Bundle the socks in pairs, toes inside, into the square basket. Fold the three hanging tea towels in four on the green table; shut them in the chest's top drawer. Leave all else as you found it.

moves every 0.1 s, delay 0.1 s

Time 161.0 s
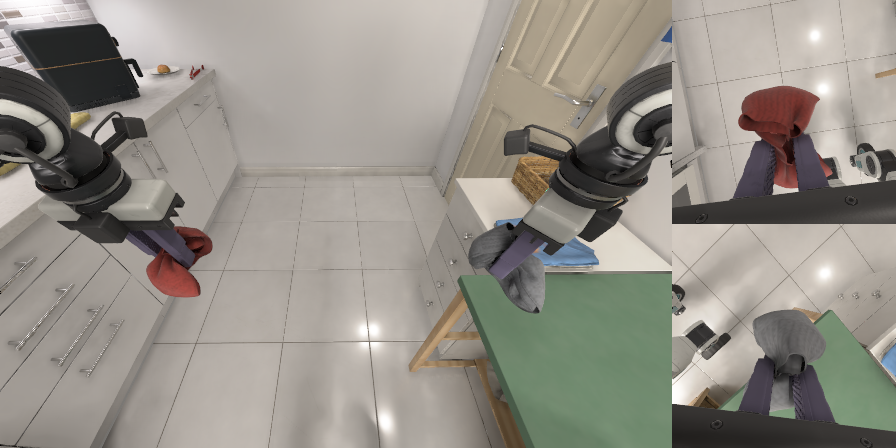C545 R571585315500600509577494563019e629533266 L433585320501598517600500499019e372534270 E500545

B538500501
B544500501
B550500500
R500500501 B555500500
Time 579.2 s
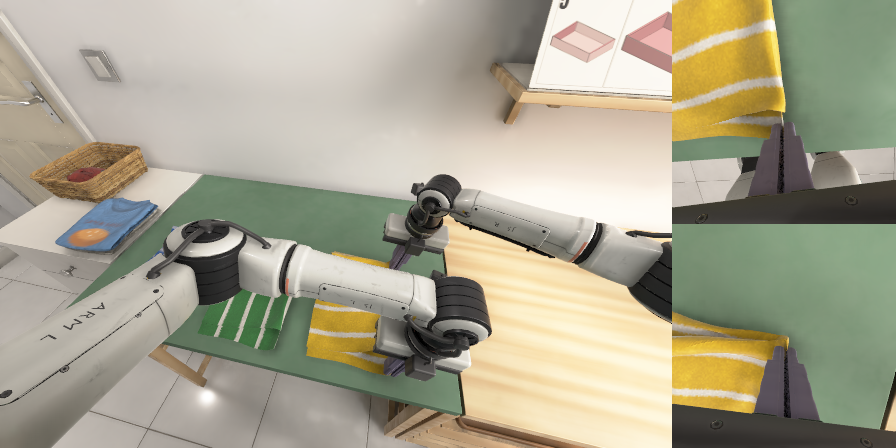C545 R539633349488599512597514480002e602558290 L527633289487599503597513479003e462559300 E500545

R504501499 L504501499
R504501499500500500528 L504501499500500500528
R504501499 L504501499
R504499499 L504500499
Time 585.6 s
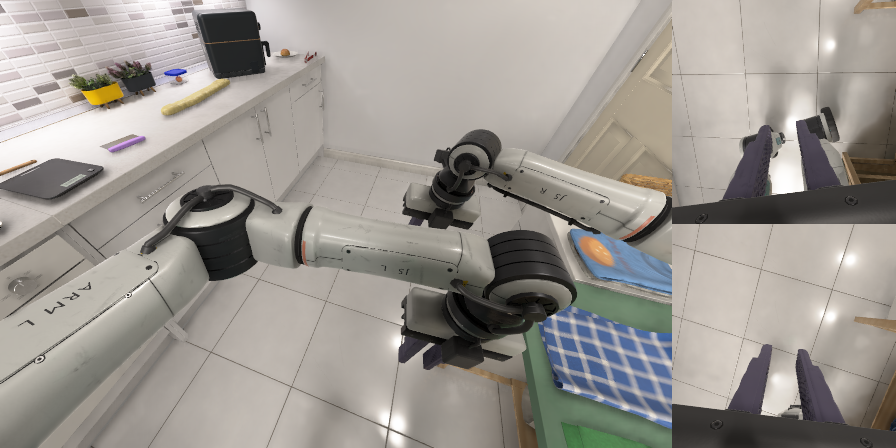C545 R546612348488599513597514480030e608549288 L533612288487599503597513479031e469547301 E500545

B545500500
B550500500
B554500500
B558500500
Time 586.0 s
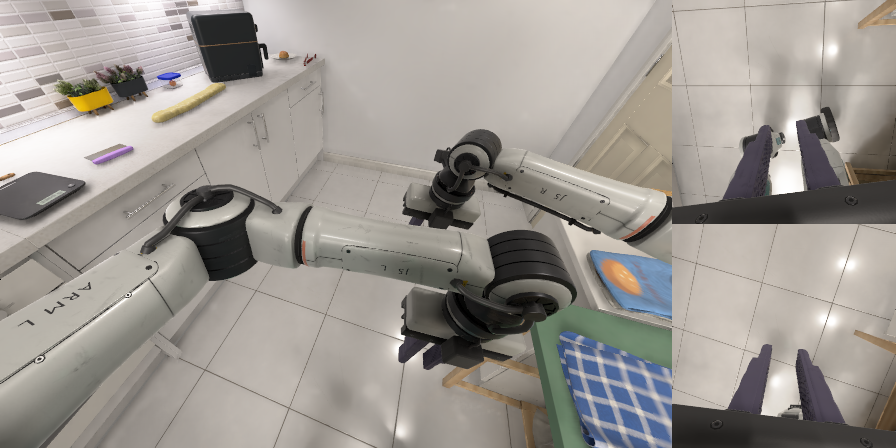C545 R546612348488599513597514480030e608549288 L533612288487599503597513479031e469547301 E500545

B561500500
B564500500
B566500500
B568500500
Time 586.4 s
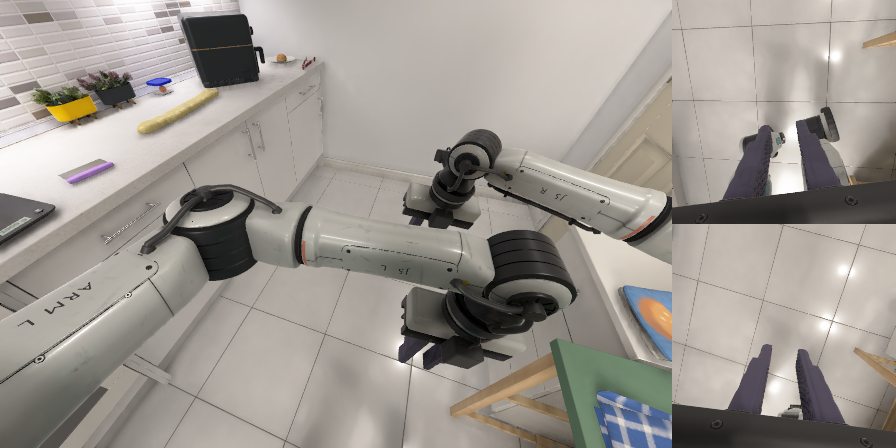C545 R546612348488599512597514480030e608549288 L533612288487599503597513479031e469547301 E500545

B570500501
B571500501
B572500500
B571500500
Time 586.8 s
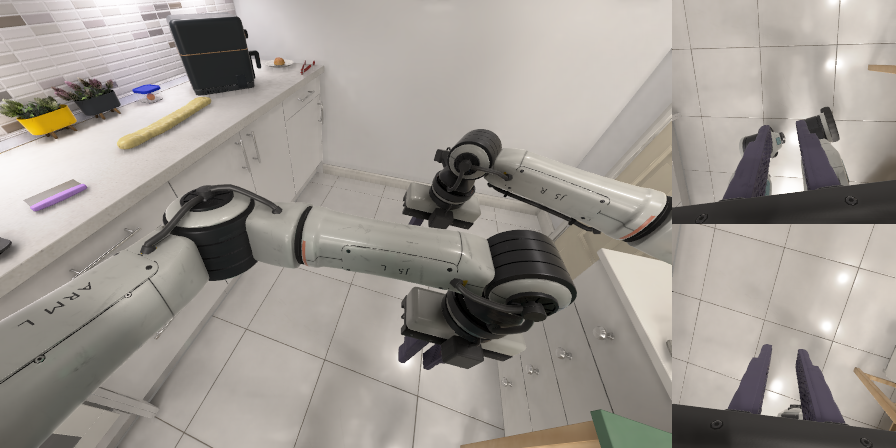C545 R546612348489599512597514480030e608549288 L533612288487599503597513479031e469547301 E500545

B571500500
B570500500
B568500500
B566500500
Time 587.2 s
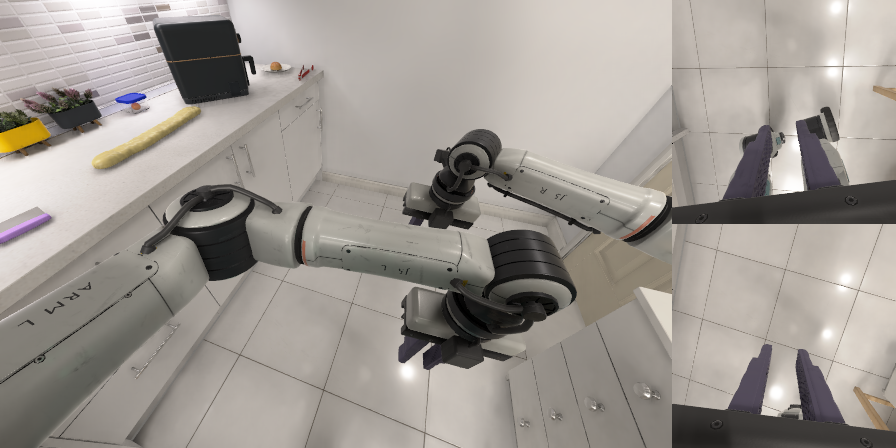C545 R546612348488599512597514480030e608549288 L533612287487599503597513479031e469547301 E500545

B564500500
B561500500
B558500501
B554500501
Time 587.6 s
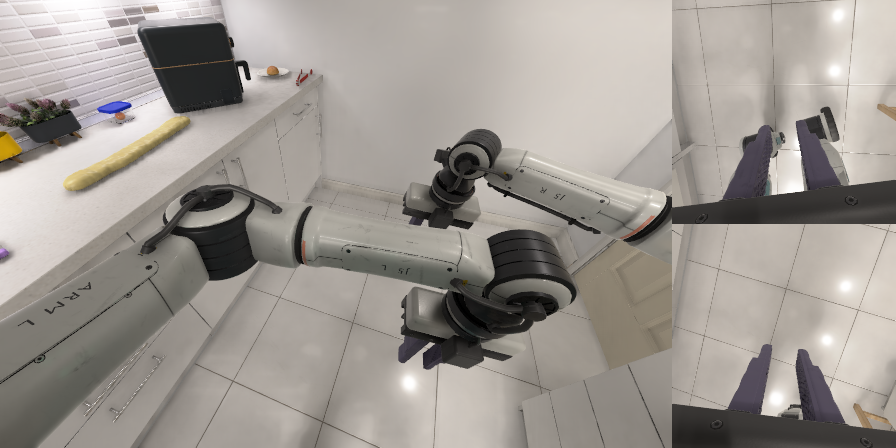C545 R546612348488599512597514480030e608549288 L533612287487599503597513479031e468547301 E500545

B550500500
B546500500
B541500500
B536500500
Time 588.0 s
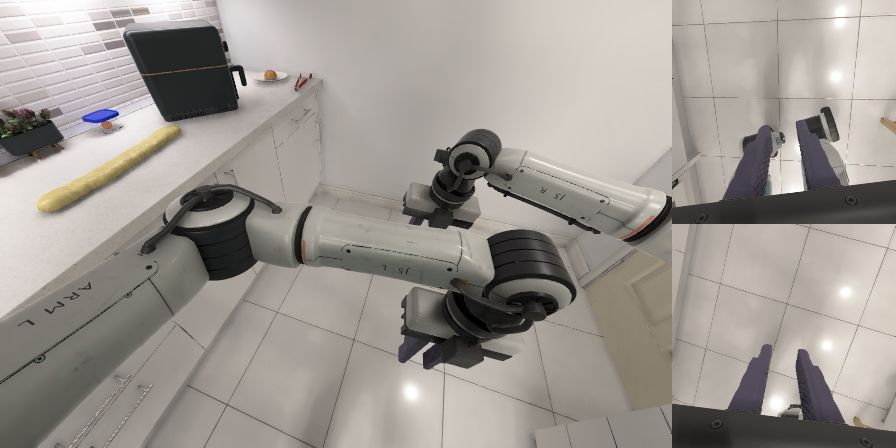C545 R546612348488599512597514480030e608549288 L533612287487599503597513479031e469547301 E500545

B530500500
B525500500
B519500500
B513500500
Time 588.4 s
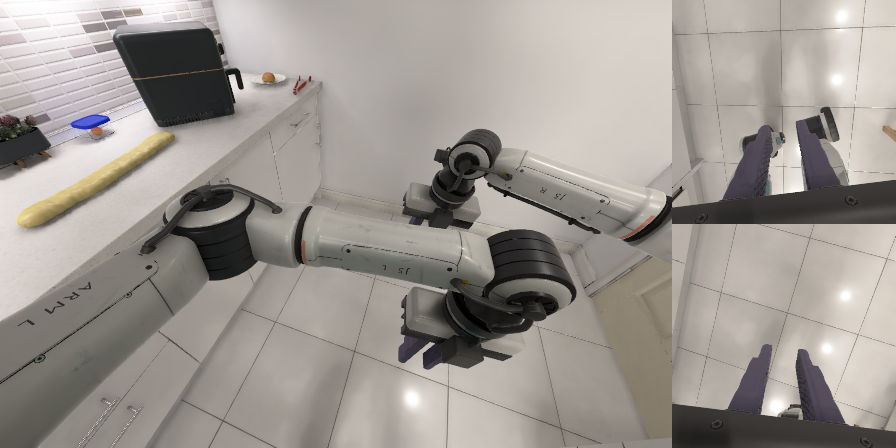C545 R546612348488599512597514480030e608549288 L533612287487599503597513479031e469547301 E500545

B508500500
B503500499
B500500496
B499500490
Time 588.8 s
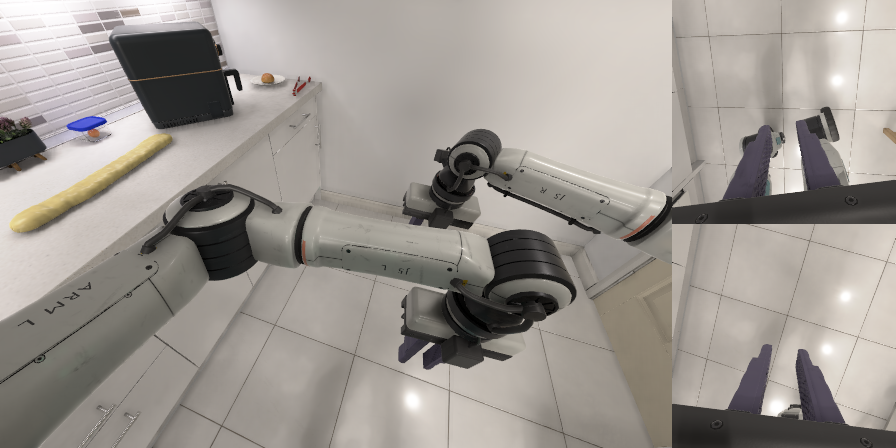C545 R546612348489599512597514480030e608549288 L533612288487599503597513479031e469547301 E500545

B500500484
B501500479
R501500500 B501500473
B500500467
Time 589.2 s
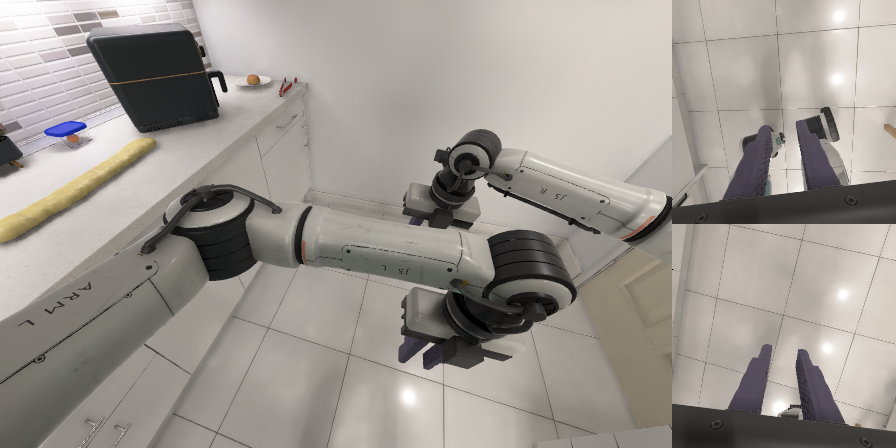C545 R546612348489599512597514480030e609549288 L533612287487599503597513479031e469547301 E500545

B500500462
B500500457
B500500453
L501500500 B500500448
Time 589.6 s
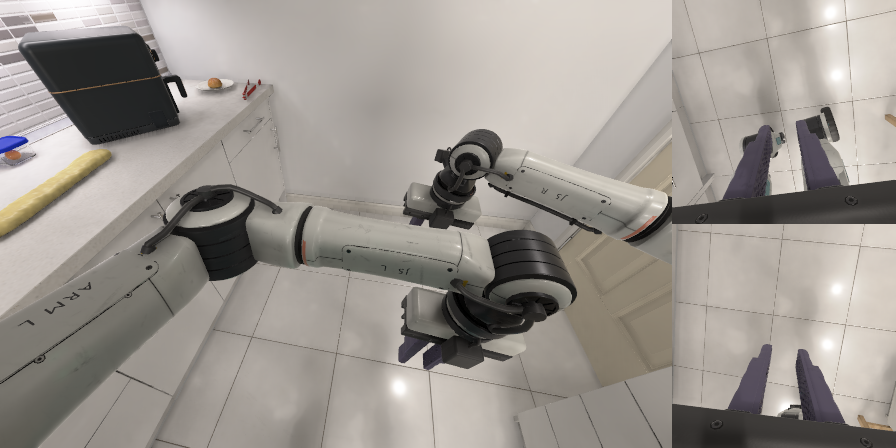C545 R546612348488599512597514480030e609549288 L533612288487599503597513479031e469547301 E500545

B500500443
R501500500 B500500439
B500500436
B500500432
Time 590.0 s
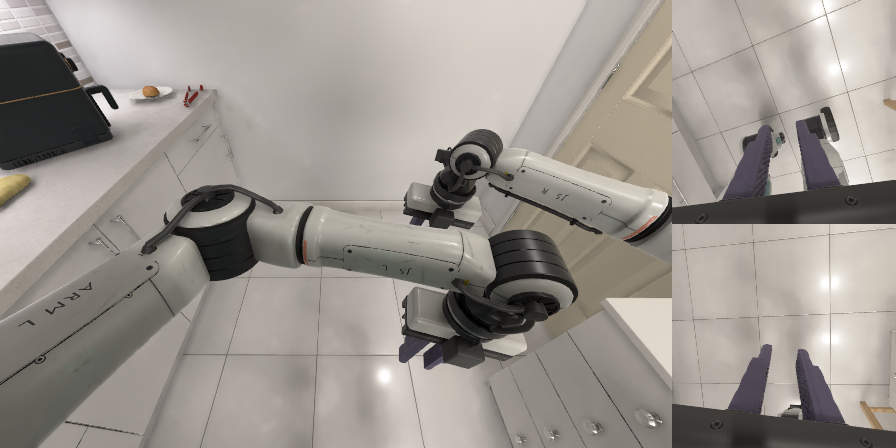C545 R546612348488599513597514480030e609549288 L534612288487599503597513479031e469547301 E500545

B500500429
B500500426
B500500423
B500500421
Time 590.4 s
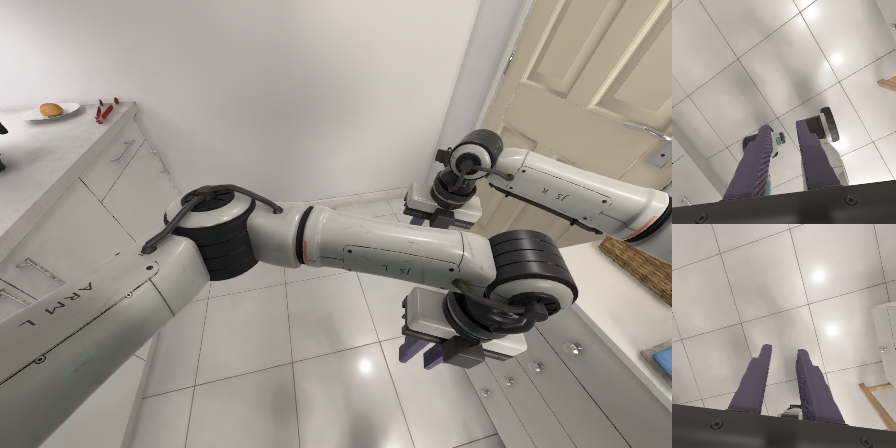C545 R546612348488599513597514480030e609549288 L534612288487599503597513479031e469547301 E500545

B500500420
L500500499 B500500419
B500500417
R501500499 B500500417
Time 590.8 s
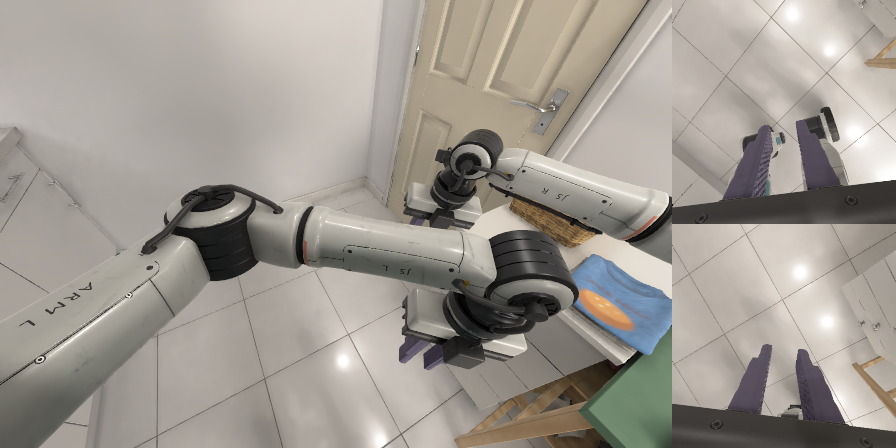C545 R546612348488599513597514480030e609549288 L534612287487599503597513479031e469547301 E500545

B500500417
R500500500 B500500417
B500500417
B500500419
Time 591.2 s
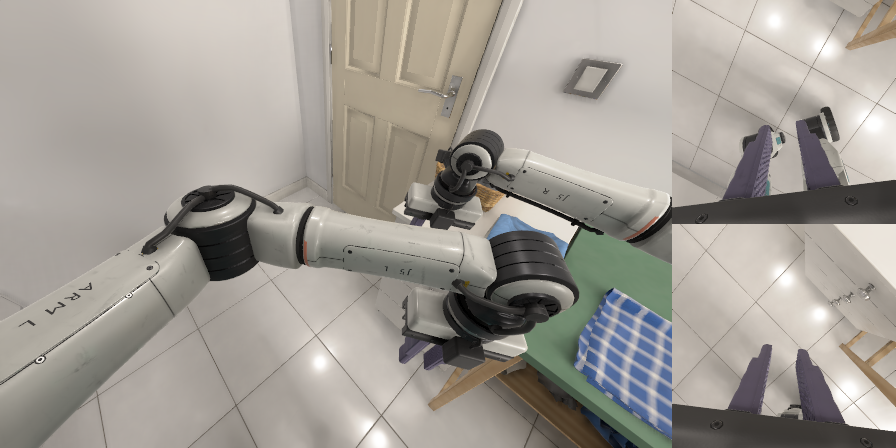C545 R547612348488599513597514480030e609549287 L534612287487599503597513479031e469547301 E500545

B500500421
B500500422
B500500424
B500500427
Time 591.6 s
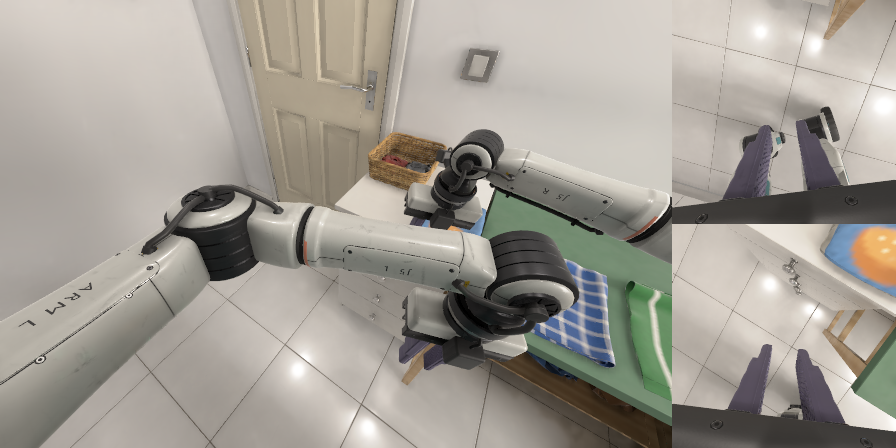C545 R547612348488599513597514480030e609549287 L534612287487599503597514479031e469547301 E500545

B500500431
R499500500 B500500434
B500500437
B500500441
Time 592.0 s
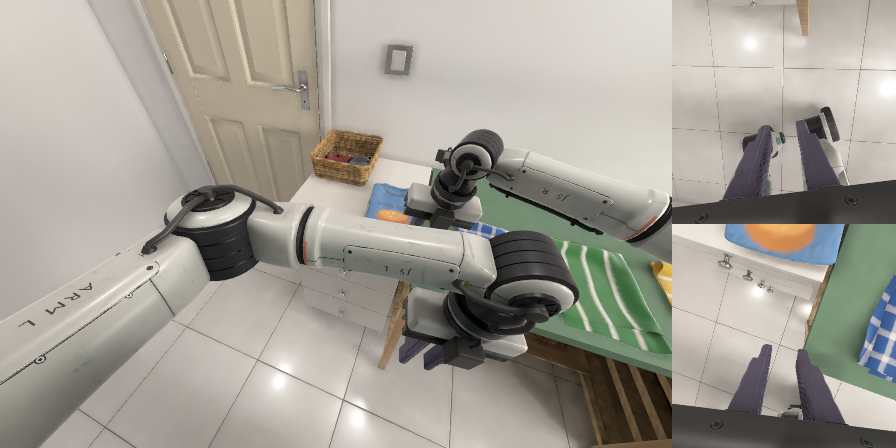C545 R546612348488599513597514480030e609549288 L534612287487599503597513479031e469547301 E500545

B500500445
B500500450
B500500455
B500500460
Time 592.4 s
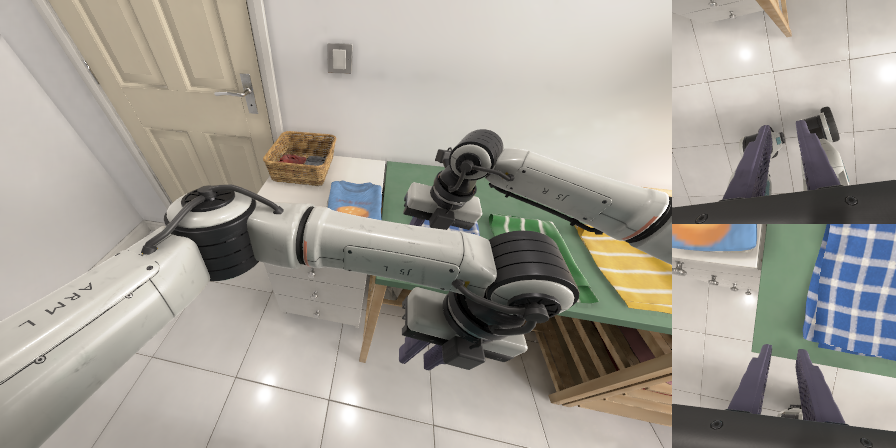C545 R546612348488599513597514480030e609549288 L533612287487599503597513479031e469547301 E500545

B500500464
R499500500 L499500501 B500500470
B500500476
B500500481
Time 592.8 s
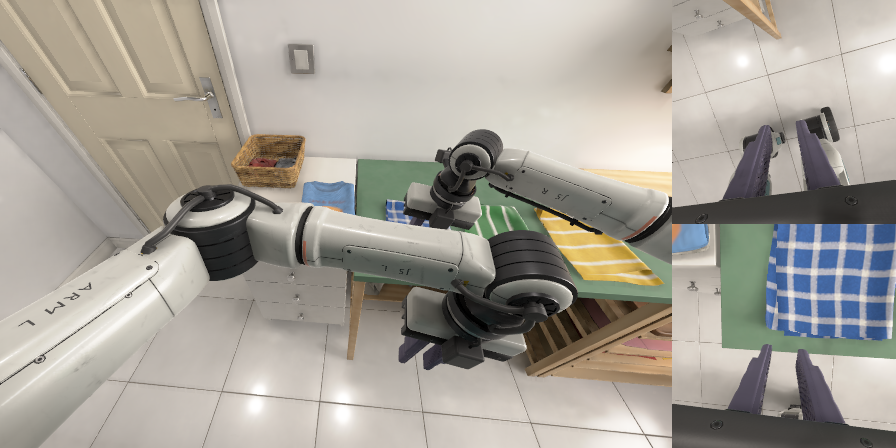C545 R546612348488599513597514480030e609549288 L533612288487599503597513479031e469547301 E500545

B500500486
R499500501 B500500493
hold
hold
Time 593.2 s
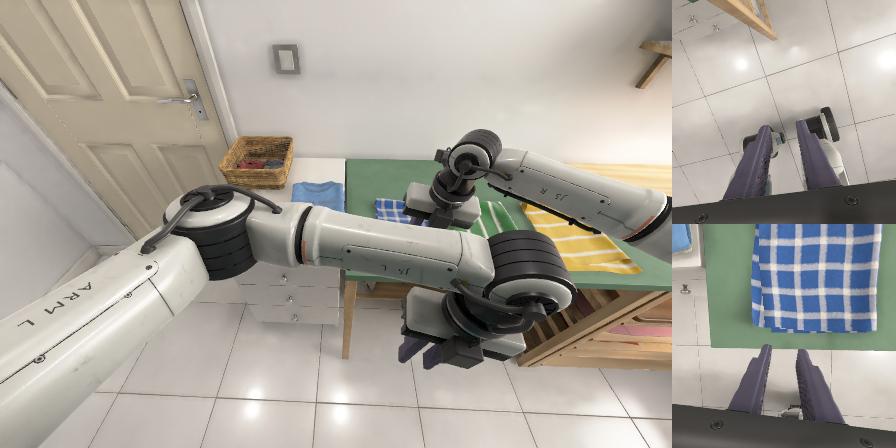C545 R546612348488599512597514480030e608549288 L533612288487599503597513479031e469547301 E500545

hold
hold
L489501507502499498500
L478502513504498495503
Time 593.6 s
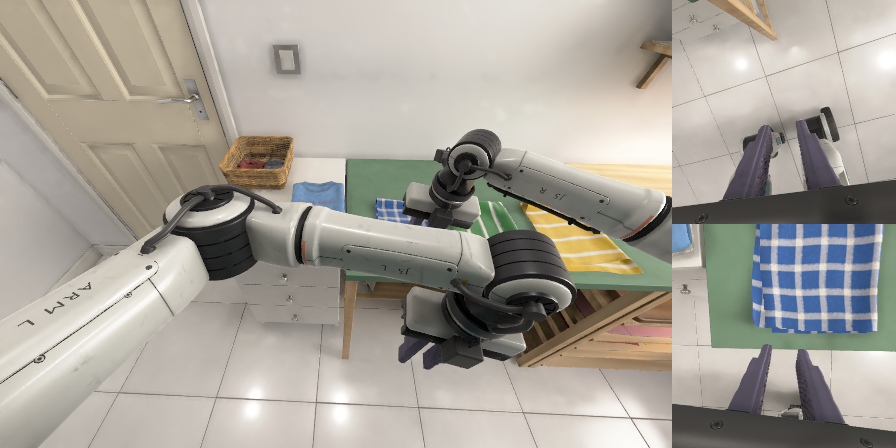C545 R546612348488599512597514480030e608549288 L531612289488599504597512480031e466547302 E500545

L473503517505497494500
L472503517505497494505
L471503518505497494500
L470504519505497493500
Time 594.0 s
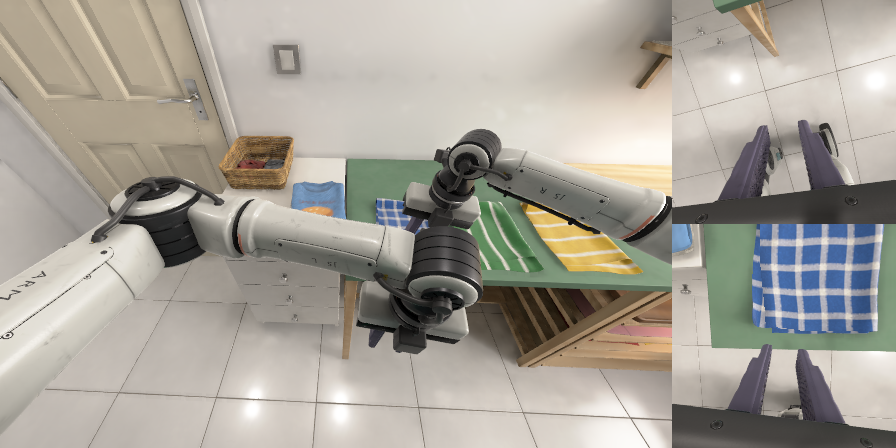C545 R546612348488599512597514480030e608549288 L519613297498599511599504485036e447547306 E500545

L469505520505497493500
L468506521506496493505
L467507522506496493500
L466507522506496493500
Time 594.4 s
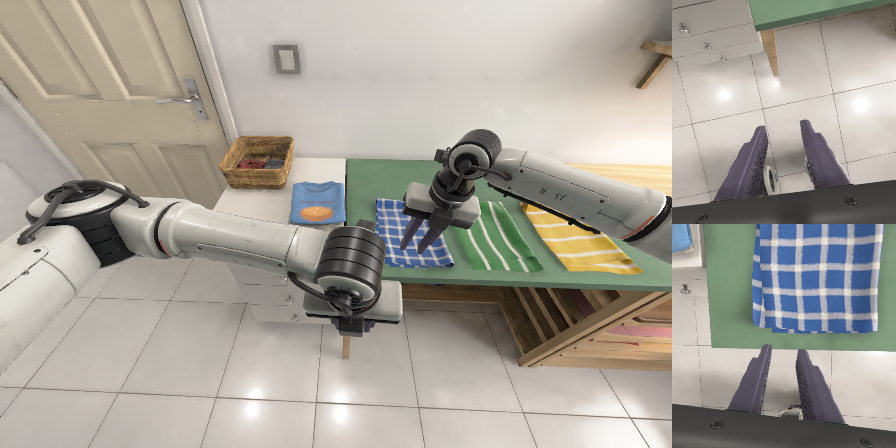C545 R546612348488599512597514480030e608549288 L505616306509598520599493490041e425549305 E500545

L465507523506496493500
L465508524507497492505
L464509524507497492500
L463509524507496493500
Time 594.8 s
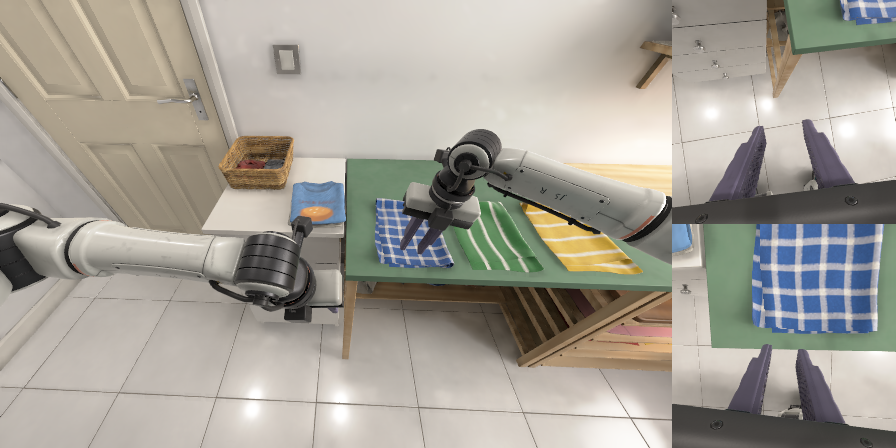C545 R546612348488599512597514480030e608549288 L489619317519593531598482494046e401551295 E500545

L462509524508496494500
L460509524510497494500
L457510524510497494500e461498460
L456511524510497495503e466496461
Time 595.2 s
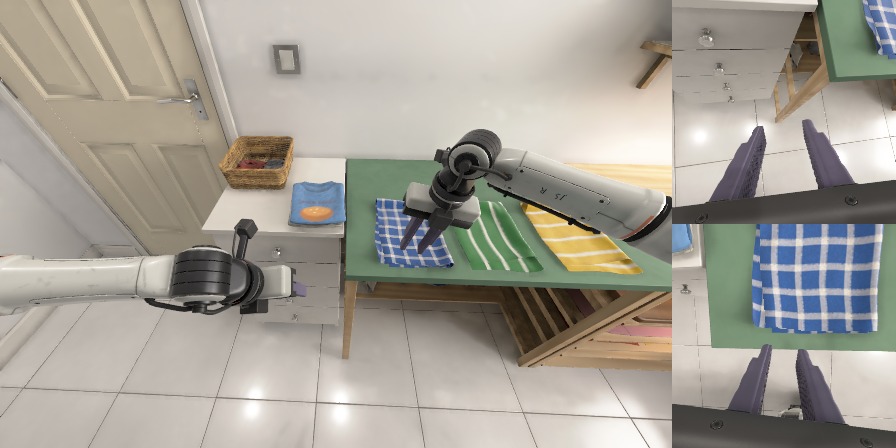C545 R546612348488599512597514480030e608549288 L471623328526586544596473496046e382552279 E500545

L457512524510496495500e473498463
L459513524509496495504e478499466
L463514524509497495500e485501472
L469514524509497495500e491504480
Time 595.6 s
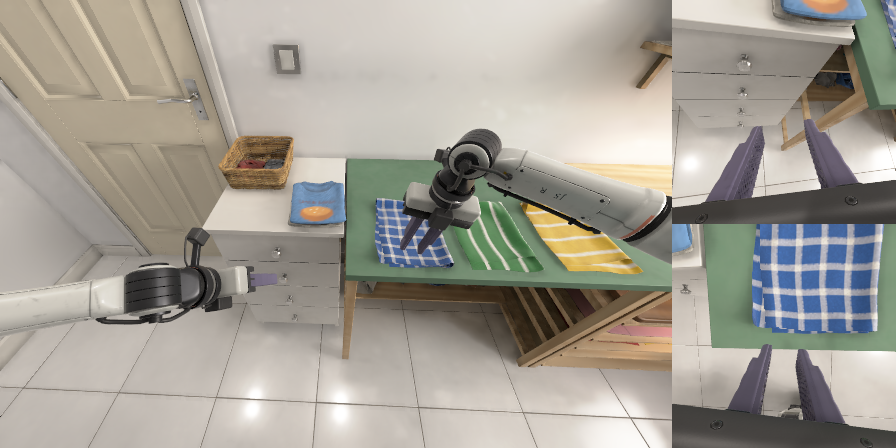C545 R546612348488599513597514480030e608549288 L453629339530576557594466496050e372551265 E500545

L477513522508497496500e496507488
L485512520508498496500e500513491
L490512520507498496500e503525488
L494514522506497497500e508538486
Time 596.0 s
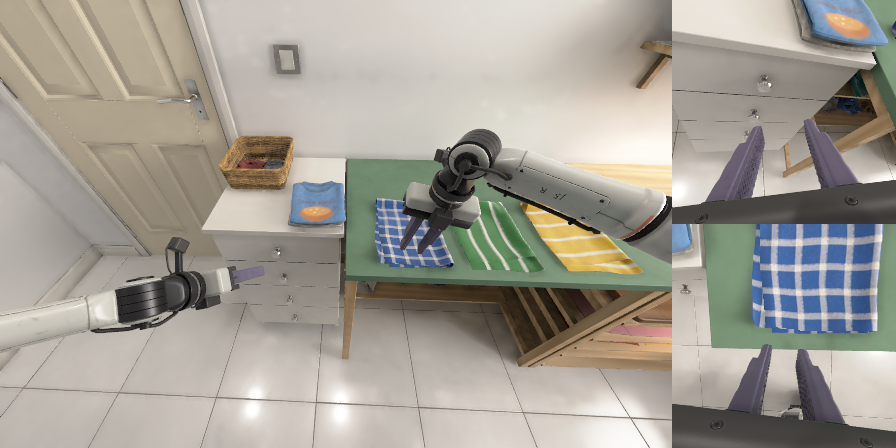C545 R546612348488599513597514480030e608549288 L446635348533567566591460495050e372558259 E500545

L496517525506497497500e513542488
L497519527505497497500e517539493
L498520527505497497500e520535498
L500520526505497498500e521532501
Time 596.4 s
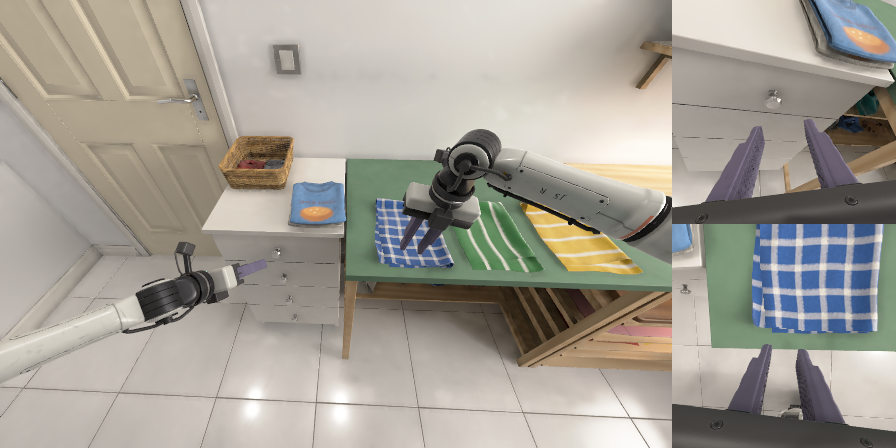C545 R546612348488599512597514480030e608549288 L445643360533560573590456496050e378575256 E500545

L500517522503498498500e519525502
L501509512502499499500e511513502
Le503504500
L501499500
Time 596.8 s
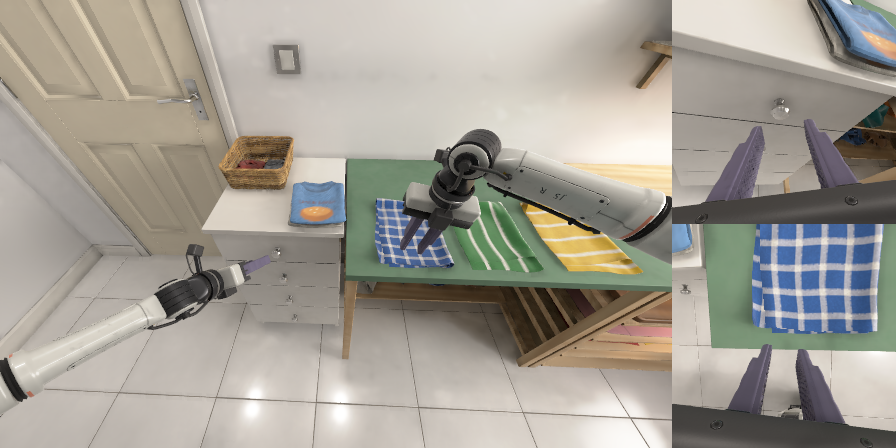C545 R546612348489599512597514480030e608549288 L445648365533557575589455496050e383581257 E500545

hold
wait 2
L500499501
hold
hold
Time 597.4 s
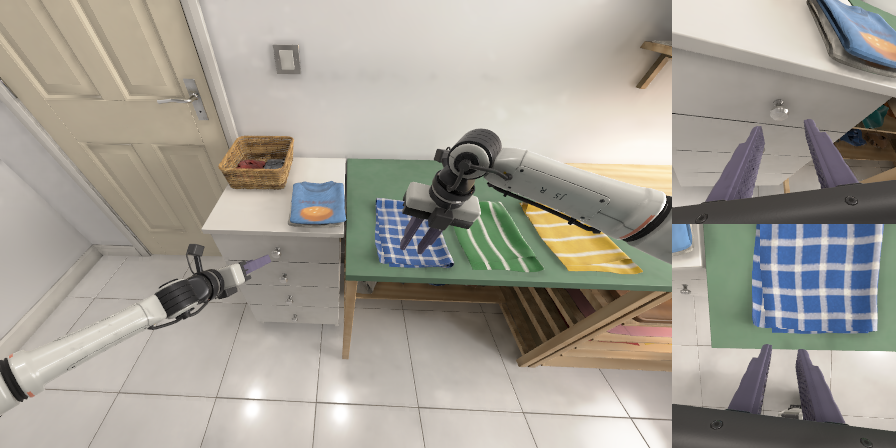C545 R546612348488599512597514480030e608549288 L445648366533557575589455496050e383581257 E500545

hold
L504510513500500500503e512509508
L507521525500500500504e524516517
L509525529e529516522
L508524528e529512523
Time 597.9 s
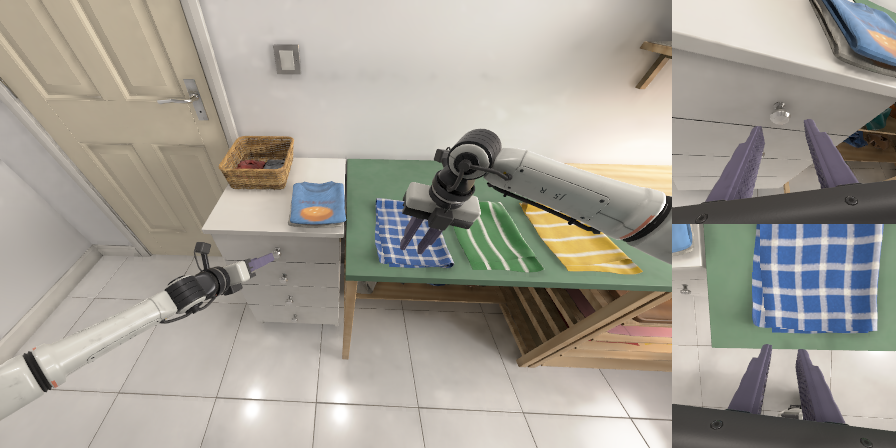C545 R546612348489599512597514480030e608549288 L447654373533557575589454495050e392586263 E500545

L507518521e524508518
L505511515e518506512
L505509512e515504511
L505509512e514501513
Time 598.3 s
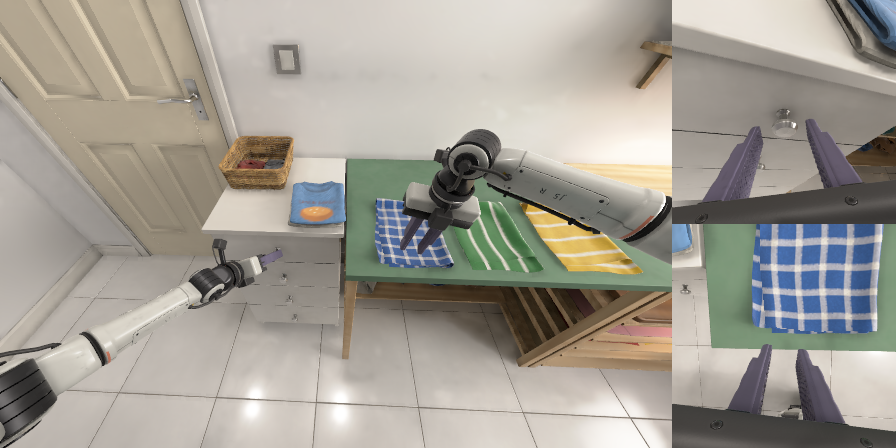C545 R546612348489599513597514480030e608549288 L450661382533557575589454495054e401588270 E500545

L505509511
L504508511
L503505507
hold
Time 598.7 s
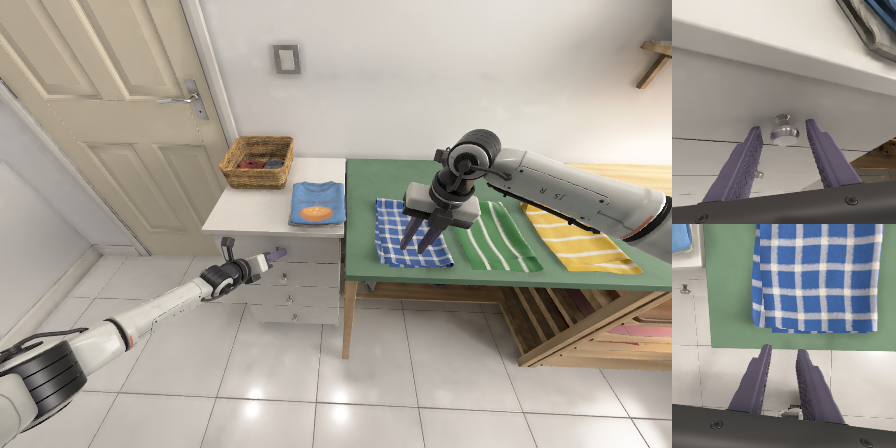C545 R546612348489599512597514480030e608549288 L452664386533557575589455495054e406587276 E500545

hold
L499500500500500500487
hold
hold
